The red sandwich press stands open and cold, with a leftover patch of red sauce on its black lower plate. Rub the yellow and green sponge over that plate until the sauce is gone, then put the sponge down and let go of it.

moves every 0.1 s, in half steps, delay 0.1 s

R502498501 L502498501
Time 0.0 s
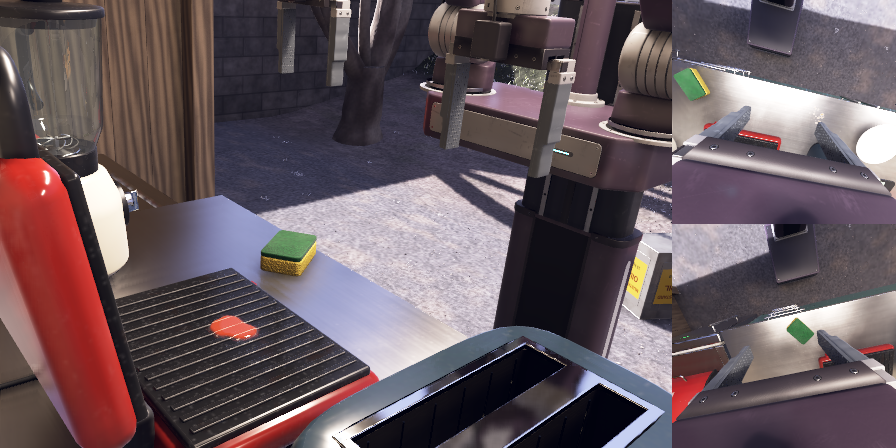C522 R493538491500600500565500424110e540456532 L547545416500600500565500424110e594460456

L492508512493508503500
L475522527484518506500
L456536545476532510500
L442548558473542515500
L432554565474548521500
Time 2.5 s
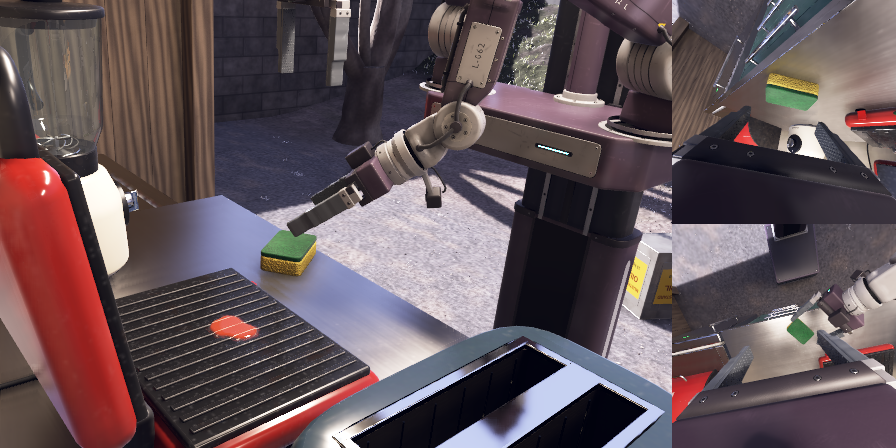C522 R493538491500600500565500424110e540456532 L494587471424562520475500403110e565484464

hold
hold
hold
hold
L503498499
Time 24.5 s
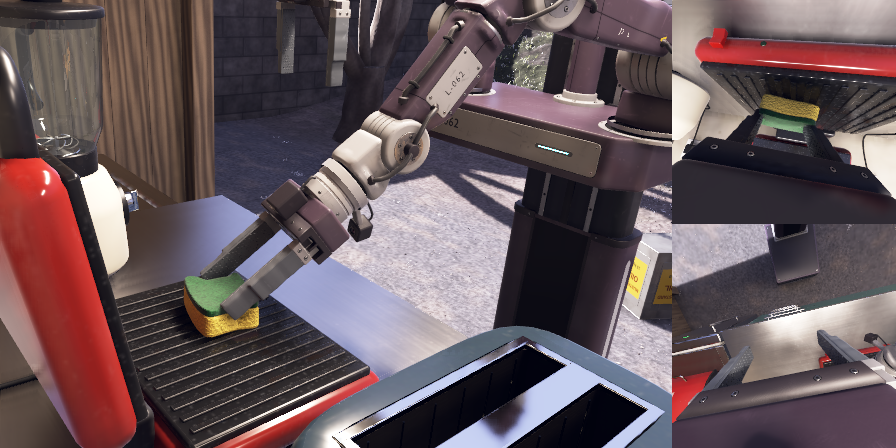C522 R493538491500600500565500424110e540456532 L473586404429561464546500411069e562501450

L560506400501482498500
L525506430
L473508504501504498500
L445506571501514498500
L448504607500518500500
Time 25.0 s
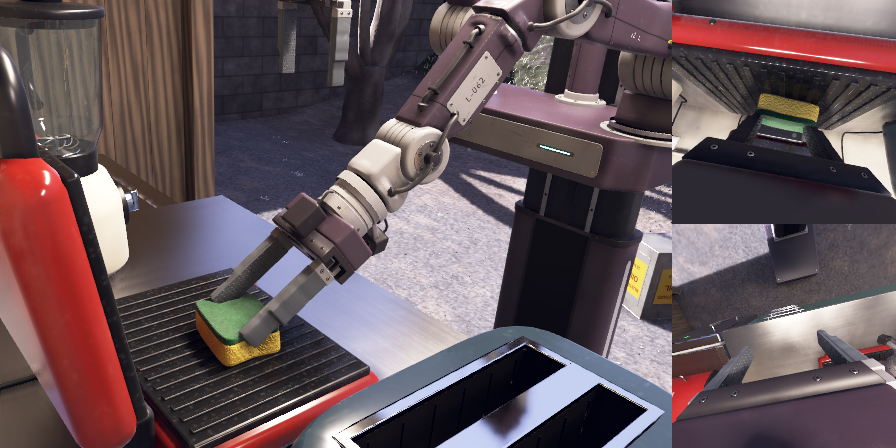C522 R493538491500600500565500424110e540456532 L478586393432561460551500414069e565502444

L483504575
L532506500501498498500
L559506434501486498500
L560506400501482498500
L525506430
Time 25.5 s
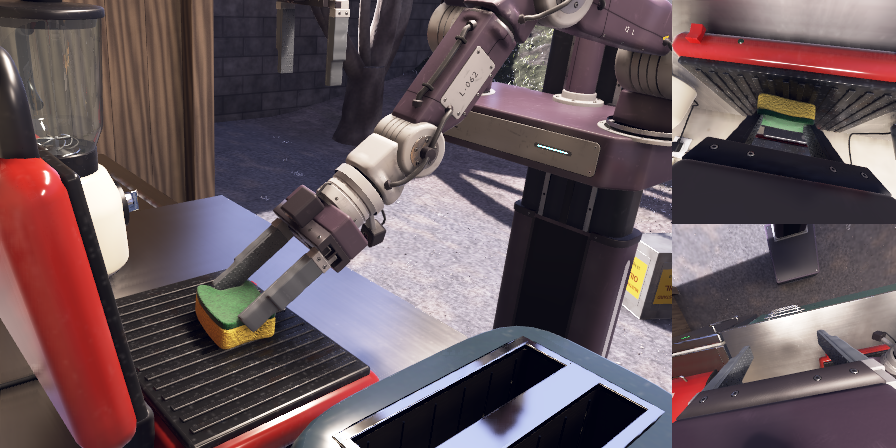C522 R493538492500600500564500424110e540456532 L480586396432561459552500414069e564499447

L473506504501504498500
L446506570499514497500
L448506607498520499500
L483506575500512500500
L532506500501498498500
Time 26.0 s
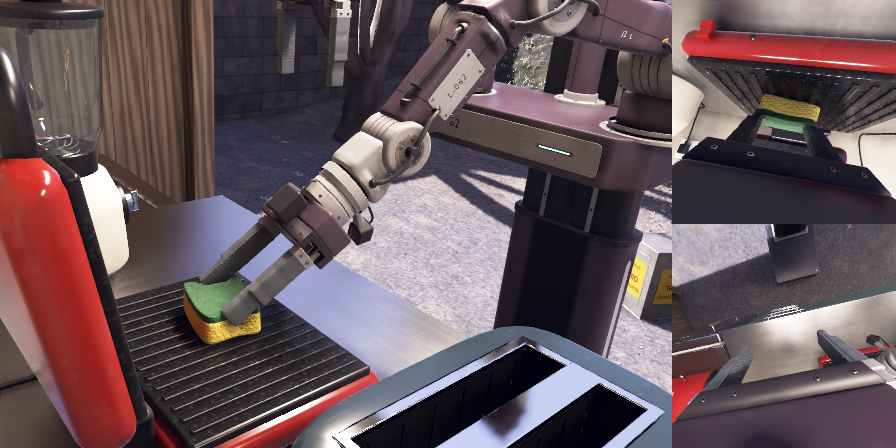C522 R493538491500600500565500424110e540456532 L473586403430561463546500411069e563502449

L557506432503486499500
L560506400503482499500
L554506399501482498500
L550508415499484497500
L540508445499488497500
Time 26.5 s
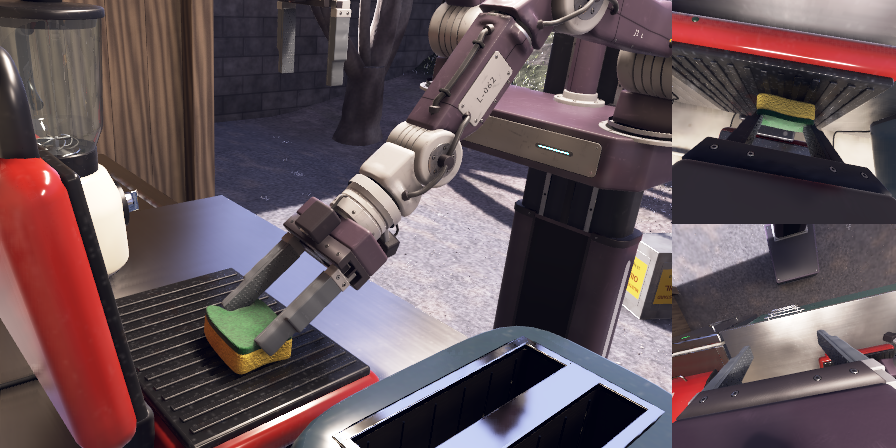C522 R493538491500600500565500424110e540456532 L484586385434561456556501417069e566500443

L522506474
hold
L507506497
hold
L502506504
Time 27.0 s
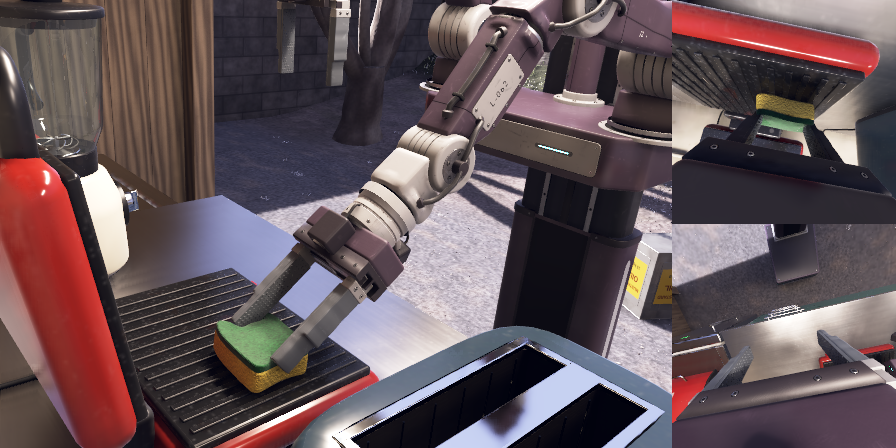C522 R493538491500600500565500424110e540456532 L488586380436561453559500420069e568501440

L484506528501506498500
L462506556501512498500
L443506575501516498500
L434506584500518500500
L443506599500520500500
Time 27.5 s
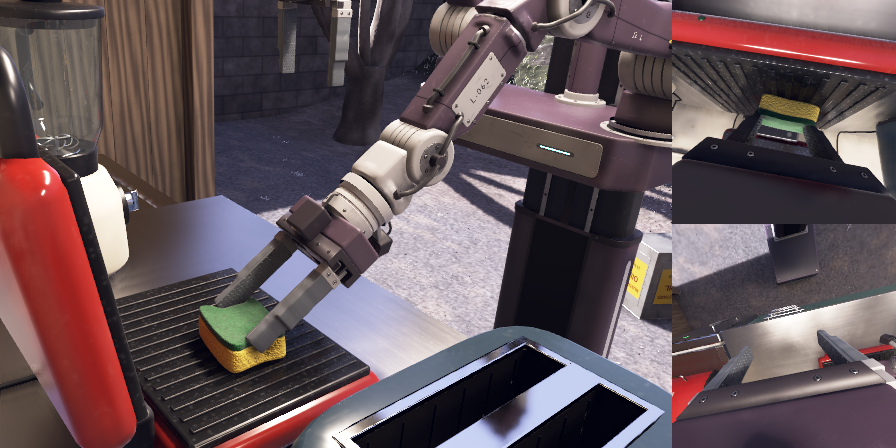C522 R493538491500600500565500424110e540456532 L479586391433561458553500415069e565501444

L464506601501518498500
L507506541501506498500
L548506465501492498500
L561506413503482499500
L548506407503482499500
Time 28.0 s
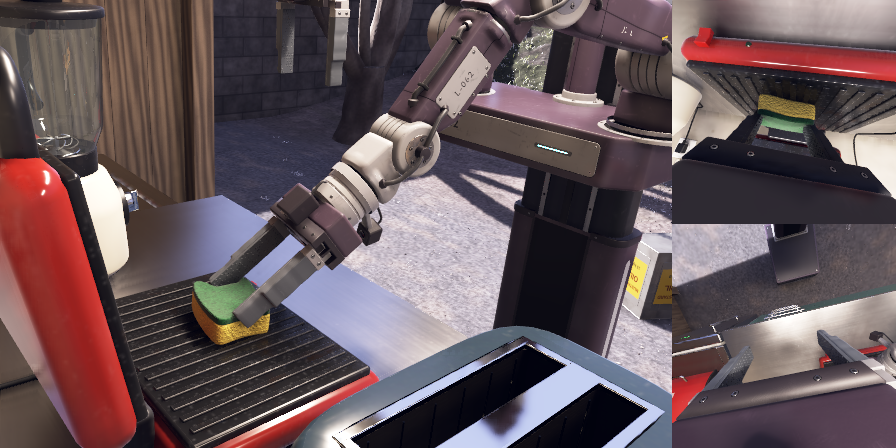C522 R493538492500600500564500424110e540456532 L478586398431561460550500413069e563500448

L499508466501496498500
L454508539499510497500
L443504592498518499500
L461504604500518500500
L508506542501506498500
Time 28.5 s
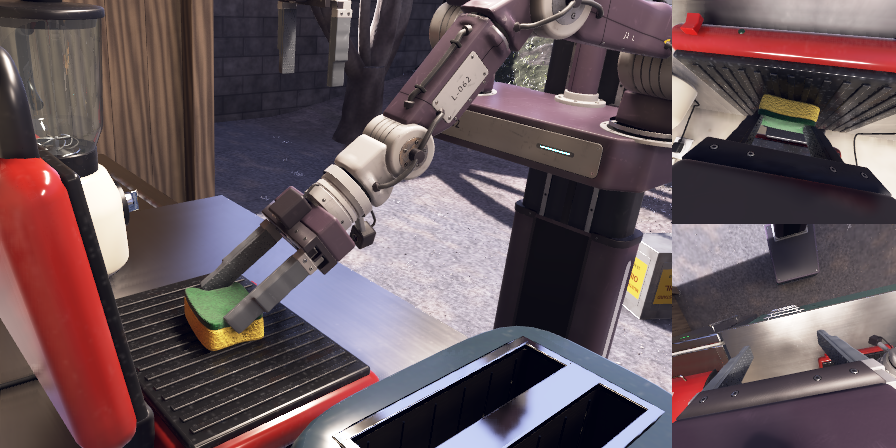C522 R493538491500600500565500424110e540456532 L474586400430561462547500412069e563502447

L549506463501492498500
L562506411501484498500
L547506404501482498500
L499508466501496498500
L455506542501510498500
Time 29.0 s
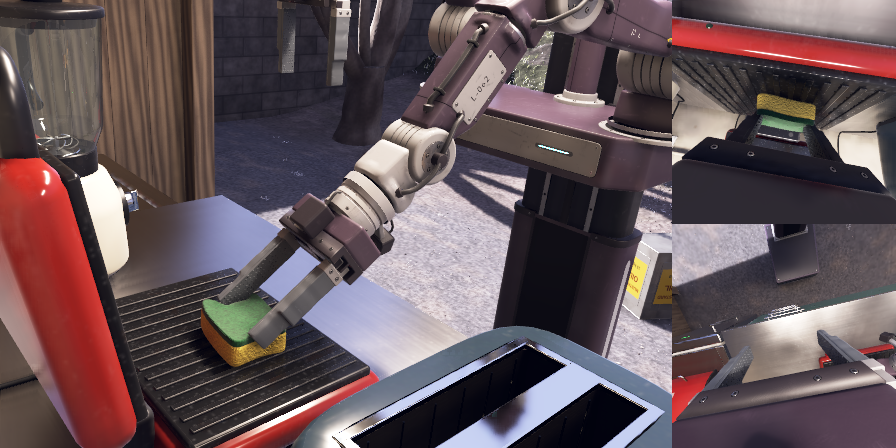C522 R493538491500600500564500424110e540456532 L482586389433561457554500416069e566500444

L443504592499518497500
L461506601499518497500
L507504541500504500500
L551504464502490501500
L562506411503484499500
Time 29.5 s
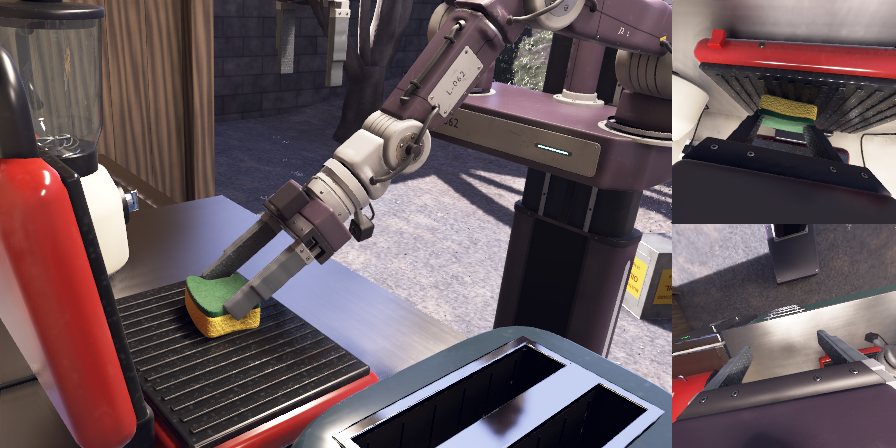C522 R493538491500600500565500424110e540456532 L474586403430561463546499411069e562500450

L546508406501484498500
L499508466501496498500
L455506542501510498500
L443504592499518497500
L461506601499518497500
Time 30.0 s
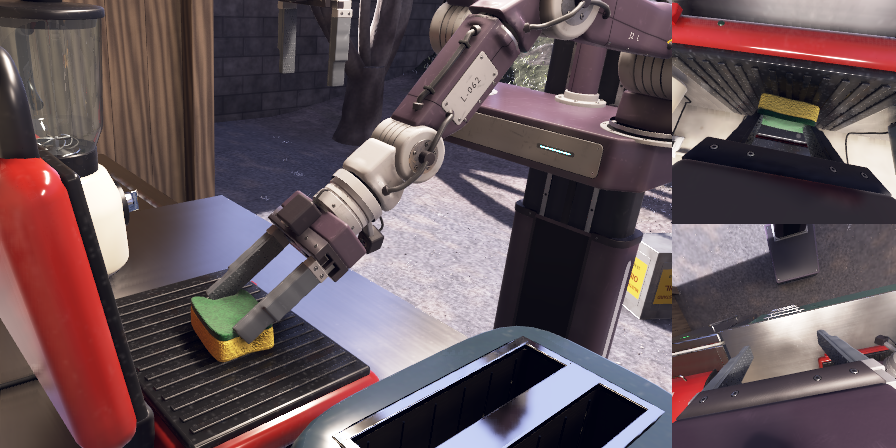C522 R493538491500600500565500424110e540456532 L476586395431561461550501413069e564502445

L508506542500504500500
L551506464500490500500
L562506411501484498500
L547508404501484498500
L499508466501496498500
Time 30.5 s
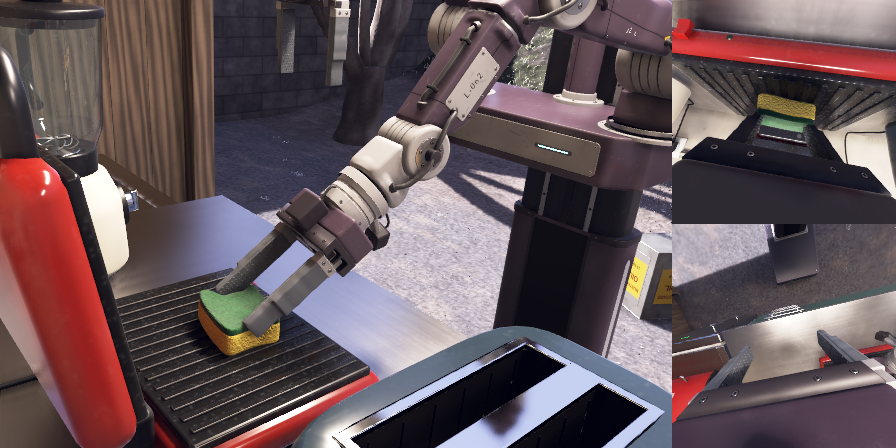C522 R493538492500600500564500424110e540456532 L481586393432561458552500415069e565500446

L455506542501510498500
L443504592501518498500
L461506601501518498500
L507504541501504498500
L549506466501490498500
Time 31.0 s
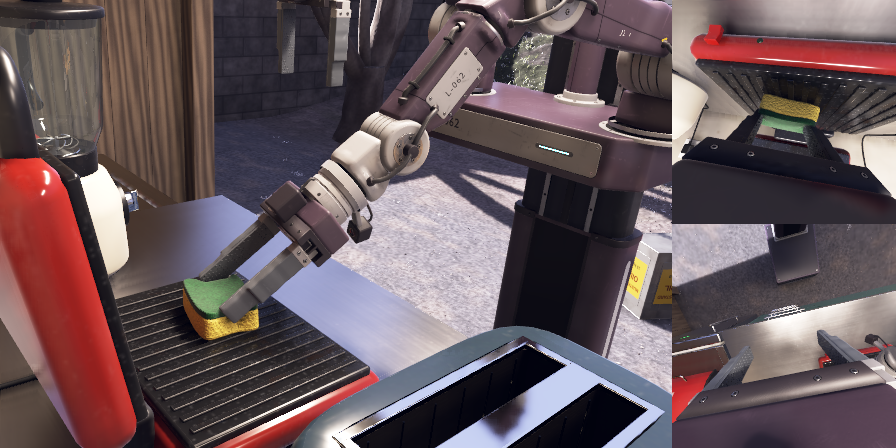C522 R493538491500600500565500424110e540456532 L473586404430561464545500411069e562501449

L563506413501484498500
L556506395501482498500
L549506405501482498500
L545508429500486500500
L531506461498492499500
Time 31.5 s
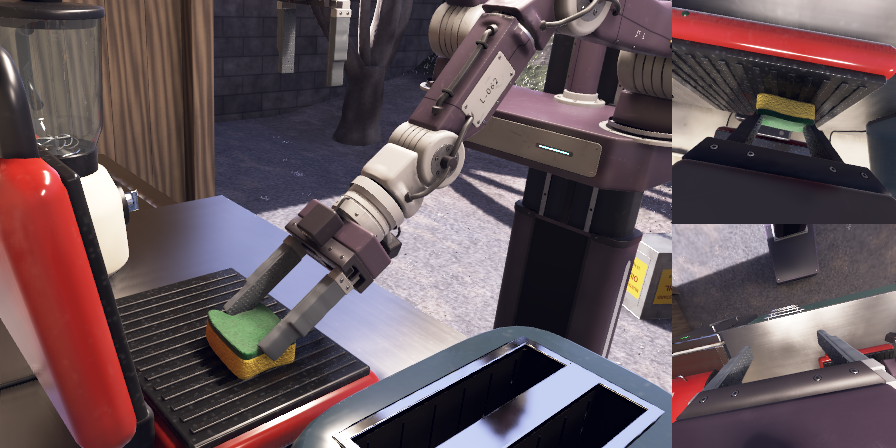C522 R493538491500600500565500424110e540456532 L485586384435561455557501418069e567501442

L517506485499496497500
hold
hold
hold
L493506514501502498500
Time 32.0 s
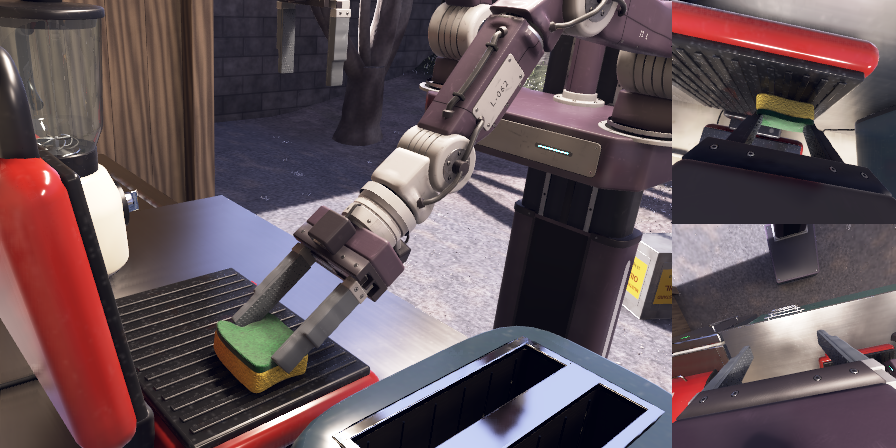C522 R493538491500600500565500424110e540456532 L488586380436561453560500420069e568501440

L473506544501510498500
L453506567498514499500
L438506579498516499500
L436506592501518498500
L448506607501522498500
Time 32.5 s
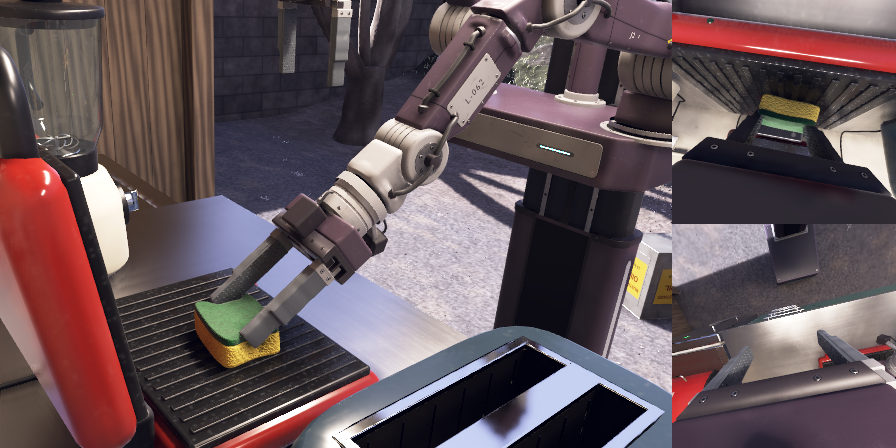C522 R493538491500600500565500424110e540456532 L478586393432561458552500415069e565502445

L484506574501514498500
L532506500503498499500
L558506435503486499500
L560506400503482499500
L527506431
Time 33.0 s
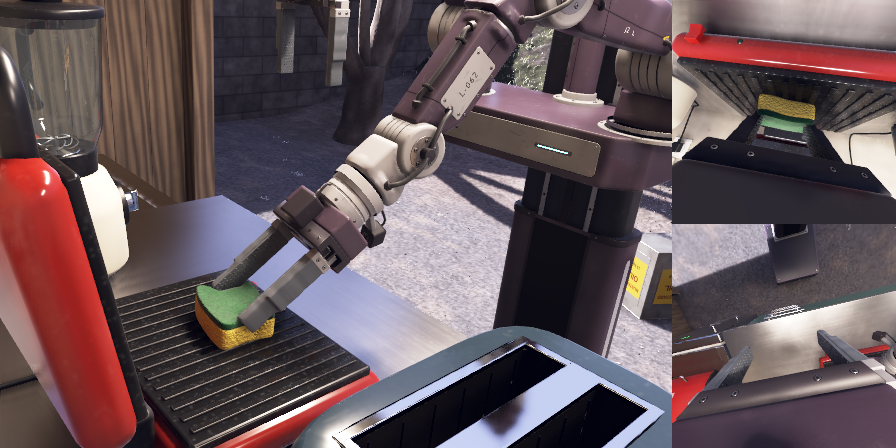C522 R493538492500600500564500424110e540456532 L480586395432561459551500414069e564499447

L473508504501504498500
L445506571499514497500
L448504607499518497500
L483504575
L532506500500498500500
